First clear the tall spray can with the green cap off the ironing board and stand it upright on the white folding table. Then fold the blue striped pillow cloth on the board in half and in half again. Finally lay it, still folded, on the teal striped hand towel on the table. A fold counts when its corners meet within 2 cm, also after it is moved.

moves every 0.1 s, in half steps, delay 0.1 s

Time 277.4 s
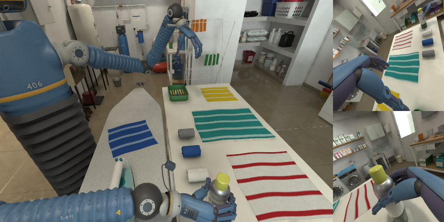C534 R532626317570538561567497426064t516495644i523572642m506575643r490577639e358595285 L522566491500600500424500565116t515527639i523389642m506389642r489388637e447604561

Rt500500499m500501500r500502500
Rt500502498i500502500m500502500
R496496501499500498500t500498499i500505500m500505500r500505500
Rt499483496i500512499m500511499r500511499
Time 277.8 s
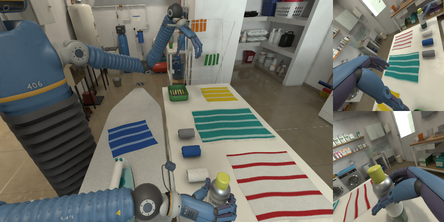C534 R532626316570538561567497426067t516495643i523576643m506578643r490579639e358595285 L522566491500600500424500565116t515527639i523389642m506389642r489388637e447604561

Rt499482497i499519499m500516499r500515499
Rt500483496i500519499m500517499r500516499
Rt500493498i500512500
Rt500498499
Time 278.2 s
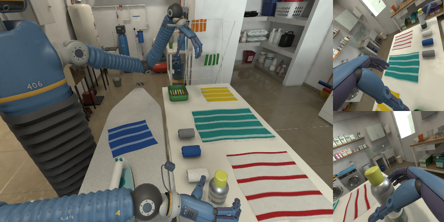C534 R532626317570538561567496426108t515475640i523598642m506597642r490598637e357596285 L522566491500600500424500565116t515527639i523389642m506389642r489388637e447604561

Rt500502501
hold
Rt500502501
Rt500502501
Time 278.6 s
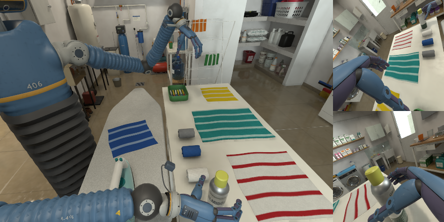C534 R532626317570538561567496426107t515477640i523599642m506598642r490599637e357596285 L522566491500600500424500565116t515527639i523389642m506389642r489388637e447604561

Rt500503501
hold
Rt500503500 Le497496505
Le489484520
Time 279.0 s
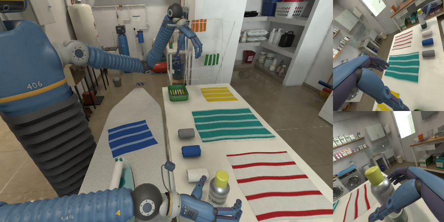C534 R532626317570538561567496426103t516481641i523599642m506598642r490599637e357596285 L522566491500600500424500565116t515527639i523389642m506389642r489388637e447604562

Rt499502500 Le484472531
Rt499502500 Le484470533
Le484470531
R498496500 Le484470529
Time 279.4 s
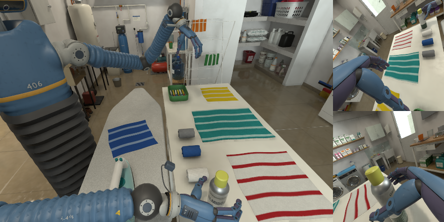C534 R532626317570538561567496426100t515483641i523599642m506598642r490599637e357596285 L522566491500600500424500565116t515527639i523389642m506389642r489388637e445599567

Rt500501500 Le485470527
Le486474523
Le486472523
Le486470523
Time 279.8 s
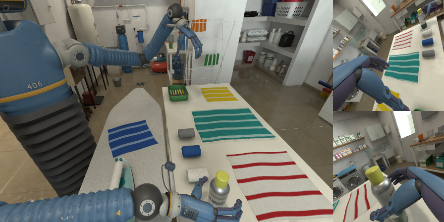C534 R532626317570538561567496426099t515485641i523599642m506598642r490599637e358596285 L522566491500600500424500565116t515527639i523389642m506389642r489388637e441593572

Le486472521
Le487472519
Le490474516
Le490476516
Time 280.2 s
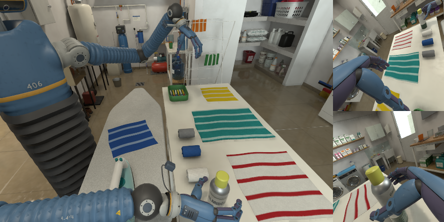C534 R532626317570537561567496426099t515485641i523599642m506598642r490599637e358596285 L522566491500600500424500565116t515527639i523389642m506389642r489388637e439587577

Le490480514
hold
hold
hold
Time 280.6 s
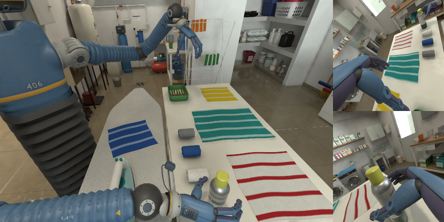C534 R532626317570538561567496426099t515485641i523599642m506598642r490599637e358596285 L522566491500600500424500565116t515527639i523389642m506389642r489388637e437583579

R494494499r500499500 L494496499500502500500
R482486489t500503500i500496500m500496500r500496500 L479506493500510500500t500497501i500504500m500504500r500504500
R467474475t500504502i500493500m500493500r500493500e481476477 L462518486500520500500t500494502i500507500m500507500r500507500
R449460458t500509500i500490500m500490500r500495500e463462460 L448526479500530498500t500491502i500510500m500510500r500510500
R434446451t500508500i500495500m500495500r500495500e449454450 L438530474500536500500t500490501i500510500m500510500r500510500
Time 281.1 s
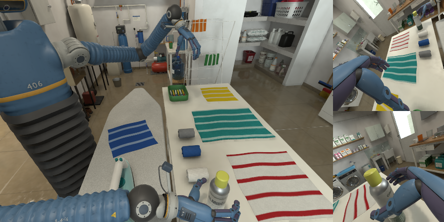C534 R528623313570538561567496426090t515488642i523593642m506593642r490594637e352592279 L517569489500600500431500572112t515522640i523395642m506395642r489394637e435587580

R422442450t500504499i500496500m500496500r500495500e437452445 L434534473500540500500t500492503i500510500m500511500r500510500
R419440459t500499499 L434536473500540500500t500491501i500510500m500511500r500510500
R425444487493492502500t500501497 L436536474500540502500t500491502i500502500m500502500r500506500
R433452520484484504500t500504499 L438536474500538502500t500490502i500504500m500501500r500506500
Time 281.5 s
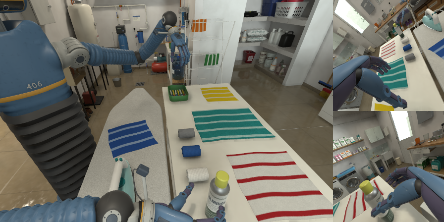C534 R512612303570538561567496426082t515491642i523588642m506588642r490588637e337582268 L504577483501600501454500589086t515510643i523408642m506409642r490407637e431595580

R441458553478478505500t500501500 L438536474500538502500t500508498i500502500m500502500r500501500e483524502
R444466575474476506500t500503501i500497500m500499500 L436538476500538502500t500506497i500505500m500505500r500503500e480520505
R445466587473474508500t500501500i500499500m499500500 L436536474500538500500t500504499m500504500
R444468593473472508500t500501500i500499500m500499500e507388496 L434534473500540500500t500492499
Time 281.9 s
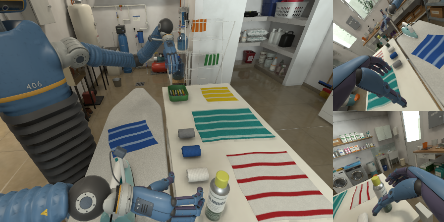C534 R500605315559550563577487438077t515495642i523586642m506587642r490588637e332564263 L491585477500600501480500598087t515514642i523411642m506411642r490411637e427600580

R445468598472472505500i500501500m500501500e512386503 L434534473500540502500e492506500
R447466598472474505500i500501500e516386508 L436534474500538502500e492518498
R445474598473474508500e521388516 L436538474500538500500t500497500e495524497
R447468598473472508500 L437534472498538500500t500494502i500505500m500503500e495516497
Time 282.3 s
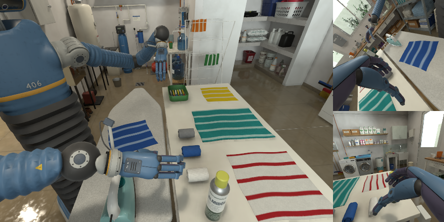C534 R488600335545565561588480457078t515495642i523587642m506588642r490588637e333543263 L478594471500600500509499600079t515506642i523412642m506412642r490412637e425603580

R447478596471472507500 L434534473500538502500t500499500i500501500m500501500e496506499
R446490594471474507500 L436536476500538502500i500499500e498502500
R450504586471474507500 L436536474500540500500m500499500
R454516577471472507500 L437536472500540500500m500499500
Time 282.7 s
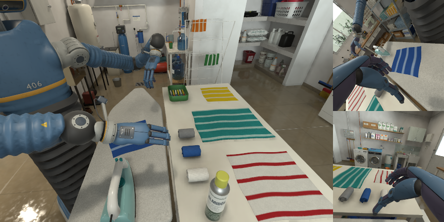C534 R477597352533577555594477476078t515495642i523587642m506588642r490588637e337526268 L467601466500600500533500594076t515504642i523414642m506414642r490412637e424604580

R455524571471472507500 L437534472500538500500
R456530569474474506500 L436534474500538502500
R455536571474474506500e555434561 L434534473500538502500
R455538571471474507500e561430571 L436534474500538500500
